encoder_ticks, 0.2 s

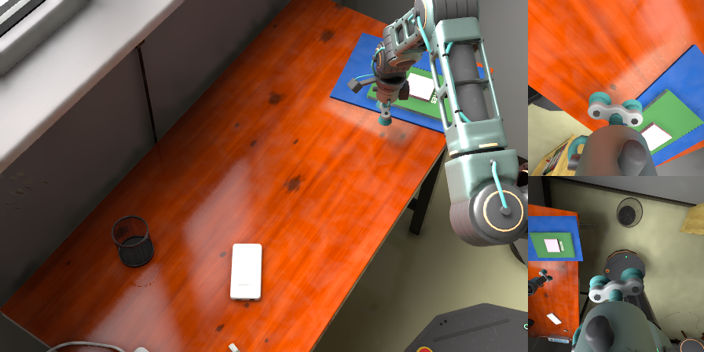R joints 158 27 40 109 62 -51 4, 459 -240 414, 0 1 -100, -42 -91 -1, 40. L joints 119 -6 1 92 -2 -27 82, 574 195 77, 0 0 -100, 97 -26 0, 40. Torso joints 669. Camera -454 756 1414, 56 -14 -81, -26 -96 -1
3845,2353,2507,3293,2755,1471,2092,40,3398,1980,2063,3094,2023,1746,2980,40,669

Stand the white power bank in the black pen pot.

3845,2353,2508,3293,2755,1471,2092,40,3423,2024,2022,3169,2009,1792,2925,40,669
